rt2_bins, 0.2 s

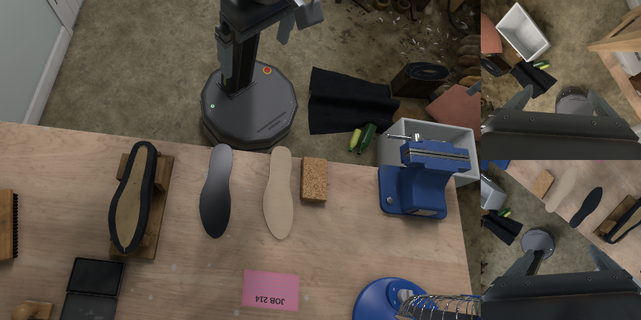R 340 -390 330, 3 1 -100, -3 -100 -1, 110. L 641 234 75, 0 0 -100, 0 -100 0, 110. Camera 571 -645 729, -23 27 -94, 63 78 7

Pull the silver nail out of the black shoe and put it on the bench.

0 149 101 121 131 119 111 0 128 128 128 128 128 128 0
